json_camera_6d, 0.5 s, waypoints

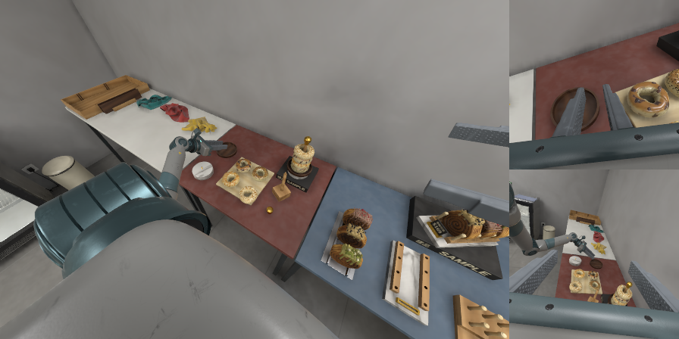R 290 -17 253, -68 -35 64, 67 -64 37, 128. L -183 -141 988, 63 -13 76, 67 58 -46, 32. Base. Camera 809, 0 -63 -77
{"right": {"position": [0.290, -0.017, 0.253], "rotation": [-0.282, -0.685, -0.671, 0.675, -0.639, 0.369], "gripper": 0.128}, "left": {"position": [-0.183, -0.141, 0.988], "rotation": [0.385, -0.802, -0.456, 0.670, 0.583, -0.459], "gripper": 0.032}, "base": [0.000, 0.000, 0.000]}

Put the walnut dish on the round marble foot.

{"right": {"position": [0.289, -0.017, 0.253], "rotation": [-0.282, -0.685, -0.672, 0.674, -0.640, 0.369], "gripper": 0.128}, "left": {"position": [-0.170, -0.120, 1.051], "rotation": [0.411, -0.808, -0.423, 0.662, 0.583, -0.471], "gripper": 0.032}, "base": [0.000, 0.000, 0.000]}
